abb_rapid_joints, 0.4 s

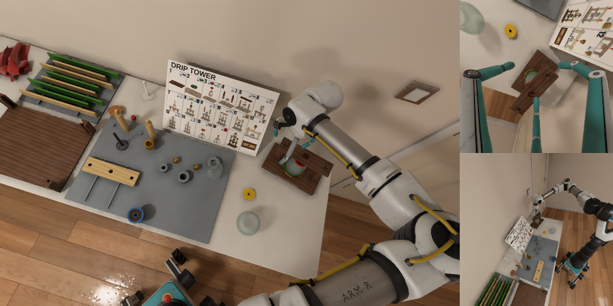R joints 77 118 -94 106 91 -75 55, 176 -739 215, -3 -1 -100, 38 -92 0, 108, tips 0 -60 199, 52 30 199, -52 30 199. Torso joints 448. Base. Camera 124 -294 1001, 20 -33 -92, -69 -72 10
MoveAbsJ [77.1,117.9,-94.0,105.6,90.6,-74.5,55.1], vmax, fine, tool0;
g_MoveTo 107.8;
Set_thumb [0.0,-60.2,199.5];
Set_index [52.0,30.3,199.5];
Set_middle [-52.3,30.4,199.4];
Set_torso [448.2];
Set_base [0.0,0.0,0.0];

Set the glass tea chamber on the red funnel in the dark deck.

MoveAbsJ [75.6,112.8,-97.6,118.5,84.1,-69.5,65.2], vmax, fine, tool0;
g_MoveTo 108.2;
Set_thumb [0.0,-60.6,199.5];
Set_index [51.6,30.1,199.2];
Set_middle [-52.3,30.2,199.5];
